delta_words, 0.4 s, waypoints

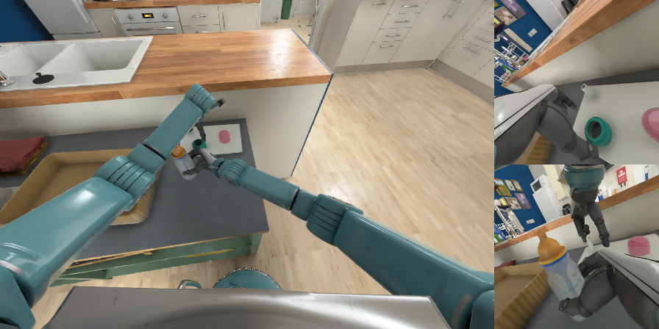R -224 501 357, -89 45 -11, -11 1 99, 50, tips 16 13 124, 22 78 125, 5 79 125. L -212 467 490, 0 100 0, 83 0 -56, 54, tips 15 1 125, 15 -94 126, 6 -43 74. Base. Camera 561, 0 81 58, 100 0 0

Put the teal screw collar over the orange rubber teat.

R down 1 tipaway 0 close 15t504547483i498468491m500482495 L right 1 down 7 away 2 tipaway 0 close 1t500501500i500501500m500500500
